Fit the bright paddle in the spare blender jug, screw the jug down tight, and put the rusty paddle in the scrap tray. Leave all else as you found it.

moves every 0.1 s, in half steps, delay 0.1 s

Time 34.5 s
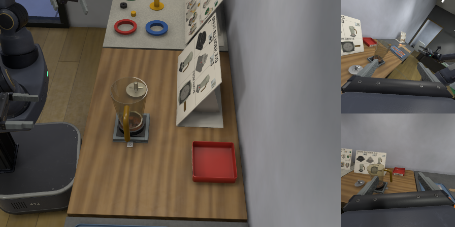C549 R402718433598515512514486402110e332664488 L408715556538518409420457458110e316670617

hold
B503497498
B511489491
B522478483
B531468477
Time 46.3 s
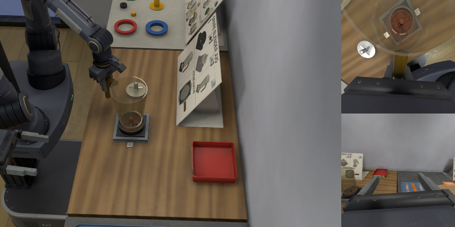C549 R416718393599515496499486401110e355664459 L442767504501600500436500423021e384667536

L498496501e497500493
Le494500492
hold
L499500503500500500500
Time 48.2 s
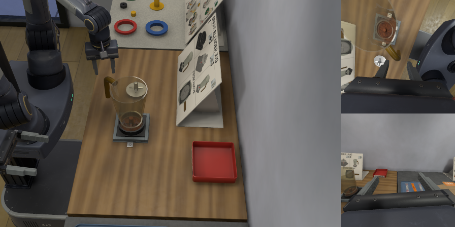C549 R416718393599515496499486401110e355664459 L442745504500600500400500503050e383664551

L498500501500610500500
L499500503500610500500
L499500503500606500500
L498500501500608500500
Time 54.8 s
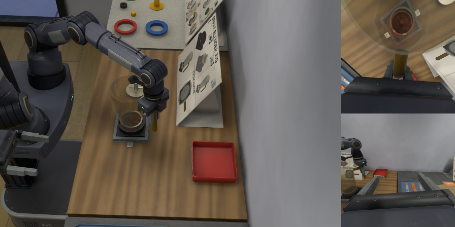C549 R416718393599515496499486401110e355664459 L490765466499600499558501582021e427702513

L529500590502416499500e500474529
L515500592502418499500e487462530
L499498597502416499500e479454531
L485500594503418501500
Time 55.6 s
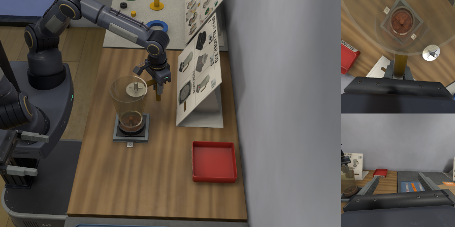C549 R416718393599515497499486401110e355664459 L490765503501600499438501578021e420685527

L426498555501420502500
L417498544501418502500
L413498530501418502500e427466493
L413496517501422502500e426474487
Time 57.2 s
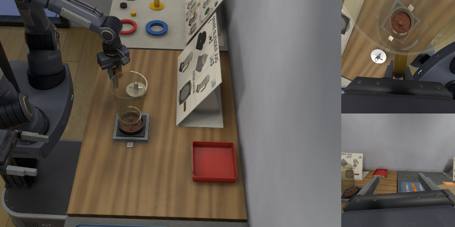C549 R416718393599515496499486401110e355664459 L450759511499600501413499450021e381670526

hold
L501496502497500497500
hold
hold
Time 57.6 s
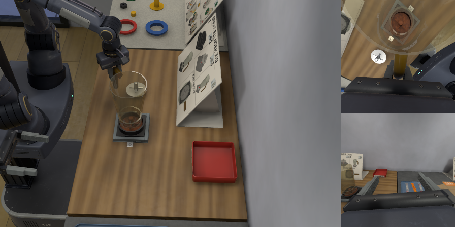C549 R416718393599515496499486401110e355664459 L450759511500600500414500450021e380669526

hold
hold
L500498500
hold
L500496500
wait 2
R512514527506494504460 L499466503
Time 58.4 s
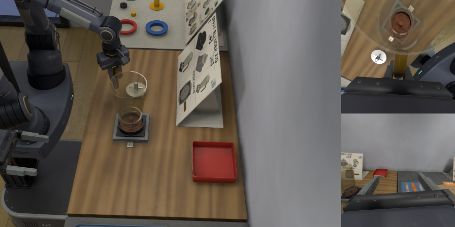C549 R416718393599515496499486401110e355664459 L450759511500600500413500450021e380669526

R527532556514486507460 L504440509
R539546579517480510460 L519444538497502497500
R545554592520476515460 L535464570497504499500
R549560601517472519461 L549482590497506499500
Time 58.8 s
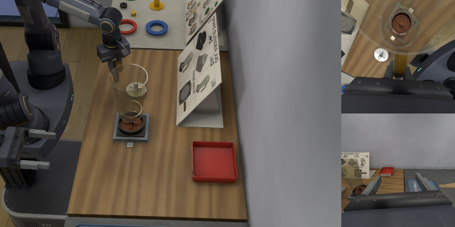C549 R421725403598520507508495400089e354664459 L452750514500600500413500451021e379668530

R549560601513470520500 L553496595497506497500
R549562601511468524500 L552500597497506497500
R546562598504468524500 L550500592497506497500
R547564600500468524500 L550498594499506498500
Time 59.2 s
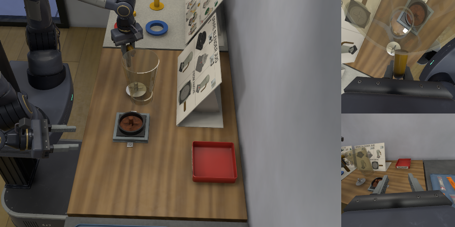C549 R434740428588534534532510406050e353664453 L465749536500600499411499455021e391667539

R546562598495468524500 L548498593499504498500
R544562594491468524500 L548500593498504496500
R543562592486468522500 L548502593497506497500
R545562592480468518500 L546500589497506499500
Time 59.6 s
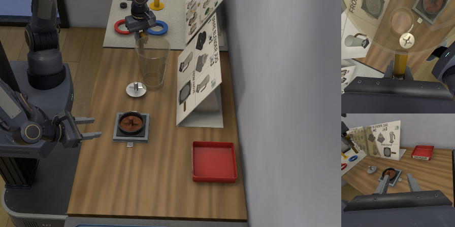C549 R443753446572549550550514414050e356665442 L475749555500600500409500458021e400669544

R545562592476468515500 L545498585499504498500
R542558584475470513500 L537498569498504496500
R539554577474472510500 L528498553497504497500
R535542563477478503500 L513498529
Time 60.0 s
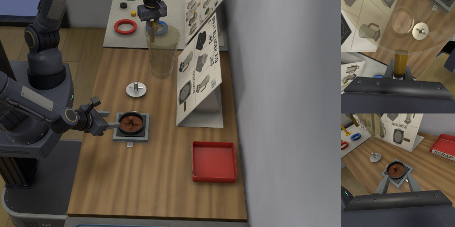C549 R453767466551566555568508427050e372669424 L485750573500600500407500462021e412673550

R527530545483484501500
R513516525489490500500 L497494499
hold
hold
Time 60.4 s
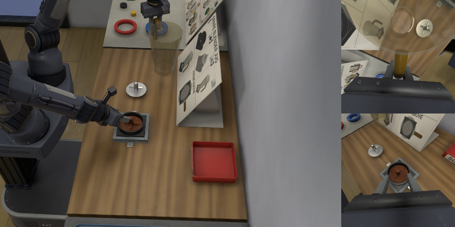C549 R459774477542574552577500436050e387673420 L487751577500600500407500463021e414675552

hold
hold
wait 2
R496498500
L498494496
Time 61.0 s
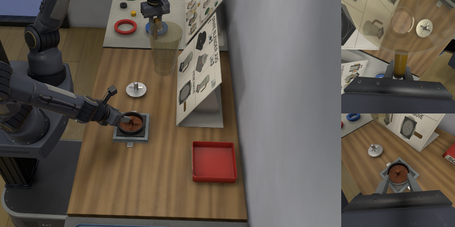C549 R459774477543574552577500436050e387673421 L487750577500600500407500463021e414675552

hold
hold
hold
R506522513
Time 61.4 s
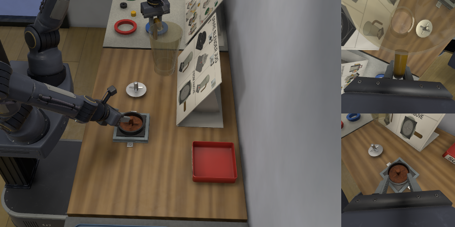C549 R459774477543574552577500436050e386673421 L487750576500600500407500463021e414675552

R516544526
R524560533
R524560535
R520548530
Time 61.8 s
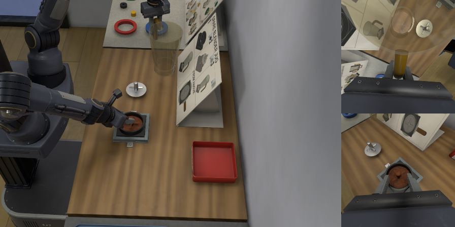C549 R463784482542574552577500436050e398680416 L487750576500600500407500463021e414675552

R516534521
R507518510
hold
hold
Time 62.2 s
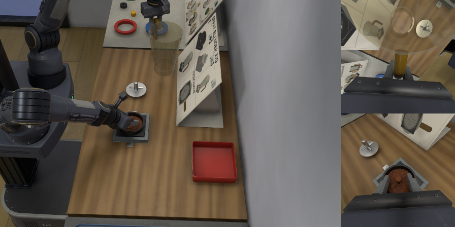C549 R466790486542574552577500436050e410689412 L487750576500600500407500463021e414674552

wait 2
R498498501500500500460
R498498501500500500460
R498498501500500500460
hold
R497498499500500500460 L497496499
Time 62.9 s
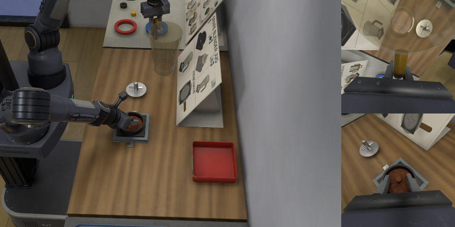C549 R466790486542574552577500436040e410689413 L487750576500600500407500463021e414675552

hold
hold
hold
R498484501
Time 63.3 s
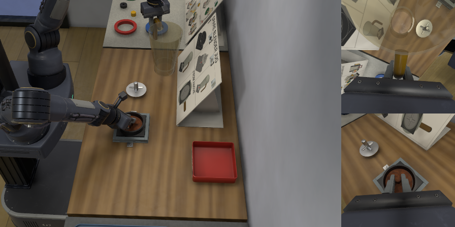C549 R466790486542574552577500436017e410689413 L487750576500600500407500463021e414674552

R498456501
R510436493499504498500
R532430484499512498500e451440561
R556446473500520500500e474464551
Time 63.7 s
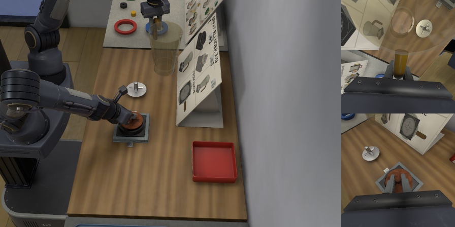C549 R468781485544574550575500434017e403680420 L486750576500600500407500463021e414674552

R579474461500526500500e509488535
R593492452500530500500
R594498450499532498500
R590498451499534498500
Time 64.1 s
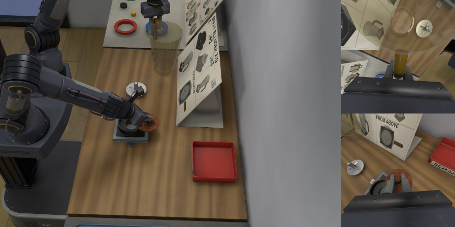C549 R486776476553575541561500421017e403676429 L487750576500600500407500463021e414674552

R590498451500534500500
R594498450500532500500
R594498450499532498500
R592498450499532498500
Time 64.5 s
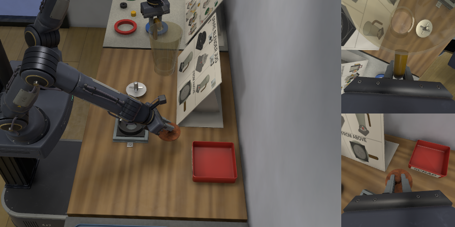C549 R507776465561575527540501408017e413678438 L487750576500600500407500463021e414674552

R593498448499534498500
R591498449499534498500
R589498449499534498500
R590500451500532500500
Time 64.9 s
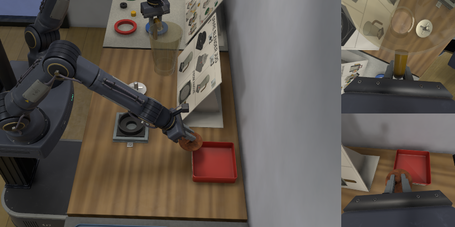C549 R527775454566574510516500401017e424684452 L487750576500600500407500463021e414674552

R583502454500530500500
R566510462499524498500
R543518474499516498500 L497496499
R521520484499510498500
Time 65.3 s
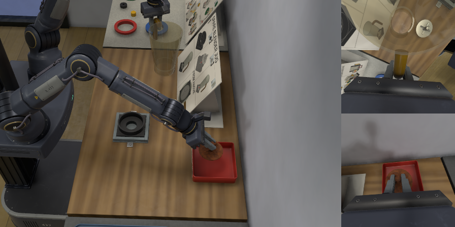C549 R544777445567574497496500400017e435697465 L487750576500600499407500463021e414674552

R506510493
hold
R497496499
hold
hold
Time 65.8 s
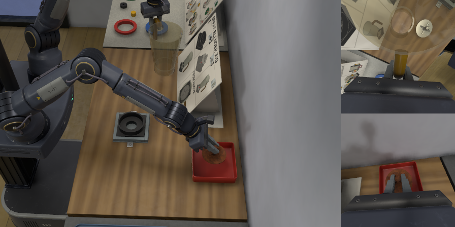C549 R546779444567574495493500400017e438702467 L487750576500600500407500463021e414674552

hold
R500510496
R504524494
R503536497
R499538498
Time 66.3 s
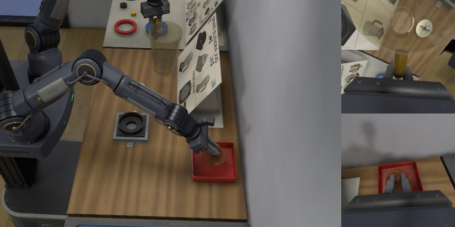C549 R547782443567574495493500400017e439703466 L487750576500600500407500463021e414674552

R496534500
R496530500
R497524499
R498516501
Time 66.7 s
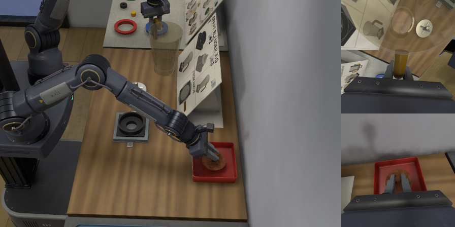C549 R547790443567574495493500400017e442707464 L487750576500600500407500463021e414674552

R498506501
R497500499
hold
hold
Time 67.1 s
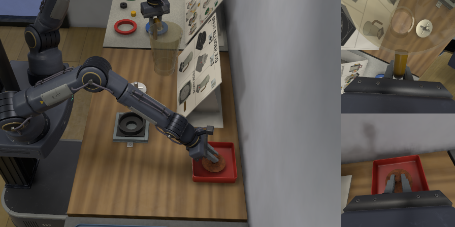C549 R547792443567574495493500400017e442708464 L487750576500600500407500463021e414674552

hold
R497500499500500500533
hold
hold
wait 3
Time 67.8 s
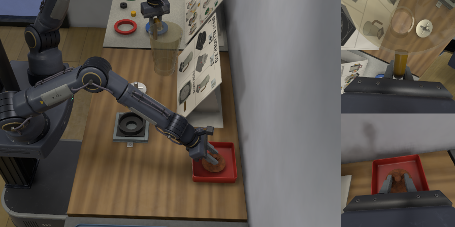C549 R547793443567574495493500400041e442708464 L487750576500600500407500463021e414674552

hold
hold
R491482500
R478456501
R463434510500498500500
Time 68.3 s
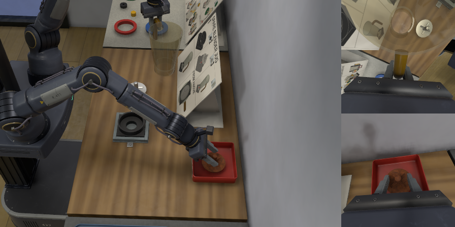C549 R546792443567574495493500400050e442707464 L487750576500600500407500463021e414674552

R448428525501494502500
R434444545501490502500
R426470566499484503500
R424488580499480503500
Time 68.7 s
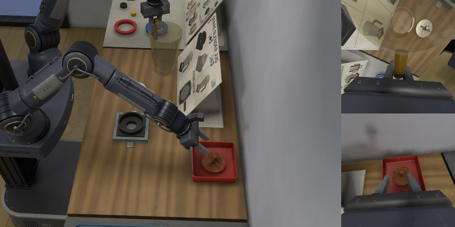C549 R536778449567574498497500400050e432693465 L486750576500600500407500463021e414674552

R423494583499480503500
R424494580499480503500
R424494580501480502500
R426496579501480502500
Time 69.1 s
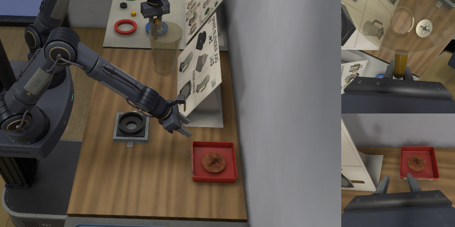C549 R519776467565575508512499401050e420682465 L487750576500600500407500463021e414674552

R424496580499480503500
R422494581499480503500
R421492583501478502500
R424494580501480502500
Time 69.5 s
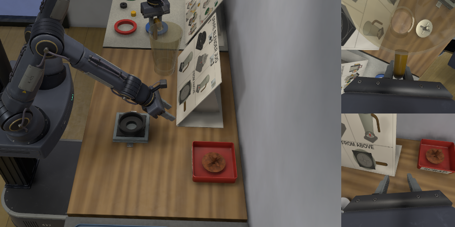C549 R503775484562576517527499404050e411675466 L487750576500600500407500463021e414674552

R423494583499480503500
R424494580499480503500
R424494580501480502500
R423494578501480502500
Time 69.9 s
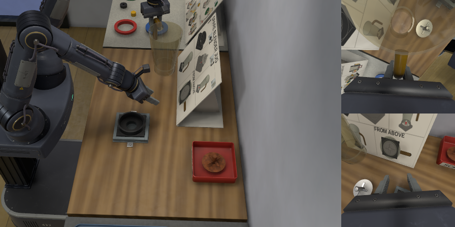C549 R486774502558577526542499409050e402671469 L487750577500600500407500463021e414674552

R420494581499478503500
R422496581499480503500
R426500575501482502500
R438506563501484502500
